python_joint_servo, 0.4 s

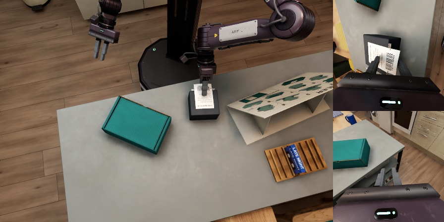R joints 11 61 -73 130 48 -55 40, 427 -188 144, 79 -1 -62, -1 -100 0, 18. L joints 90 44 -142 125 -49 -63 98, 372 259 75, 54 25 -81, -73 -33 -59, 51. Torso joints 819. Base. Camera 839 279 1075, -30 -12 -95, -37 93 0
right.servo_j([0.200, 1.061, -1.276, 2.262, 0.837, -0.953, 0.691])
right.gripper.move(0.018)
left.servo_j([1.569, 0.762, -2.481, 2.185, -0.855, -1.107, 1.716])
left.gripper.move(0.051)
torso.move(0.819)
base.move(0.000, 0.000, 0.000)

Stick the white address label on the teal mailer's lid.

right.servo_j([0.202, 1.065, -1.274, 2.269, 0.836, -0.959, 0.690])
left.servo_j([1.585, 0.854, -2.408, 2.232, -0.918, -1.093, 1.671])
torso.move(0.817)
